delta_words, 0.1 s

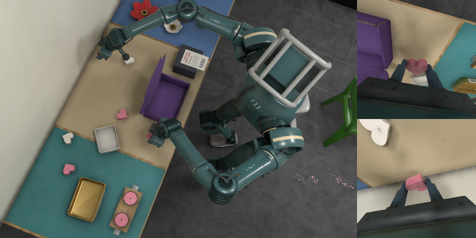R -222 1534 862, -41 90 16, -36 0 -93, 47. L 17 1523 471, -30 95 13, -36 1 -93, 49. Base. Camera 1618, 8 94 34, 100 -8 0

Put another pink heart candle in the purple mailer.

R up 1 tipaway 0 close 3 L right 11 up 10 away 50 ccw 1 tipright 1 close 3 B500500500
